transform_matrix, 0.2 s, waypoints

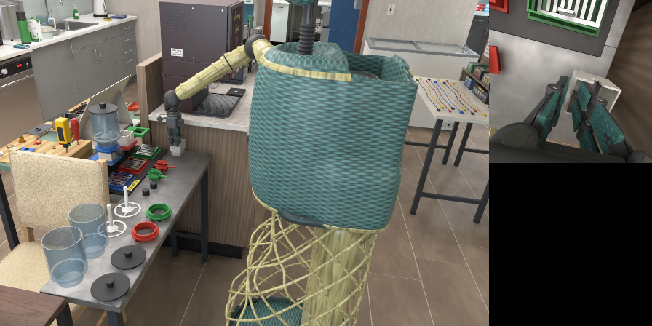R 623 -667 84, -2 0 -100, -15 -99 0, 18. Base. Camera 126 1157 952, 6 -88 -46, -99 -10 4
matrix: 0.988 -0.152 -0.019 0.623 -0.152 -0.988 0.001 -0.667 -0.019 0.001 -1.000 0.084; gripper: 0.018
base: 0.000 0.000 0.000

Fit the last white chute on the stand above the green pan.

matrix: 0.988 -0.152 -0.016 0.623 -0.152 -0.988 0.000 -0.667 -0.016 0.002 -1.000 0.072
base: 0.000 0.000 -0.001
